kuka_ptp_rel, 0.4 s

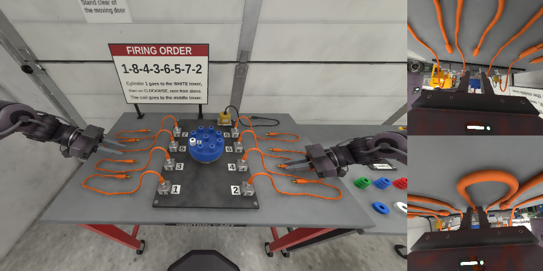R joints 110 90 -117 100 -58 51 30, 433 -322 5, 14 82 -56, -99 16 0, 14. L joints 110 82 -108 95 -67 55 30, 460 305 64, 7 -83 -56, 100 9 0, 24. Torso joints 556. Base. Head 0 43. Camera 137 0 442, 73 0 -69, 0 -100 0

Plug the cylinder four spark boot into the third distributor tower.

R: PTP_REL {A1 0.85, A2 0.34, A3 1.53, A4 0.51, A5 -1.98, A6 0.11, A7 0.47}
R: GRIP(0.4)
L: PTP_REL {A1 0.03, A2 0.08, A3 0.00, A4 0.05, A5 -0.04, A6 0.00, A7 -0.04}
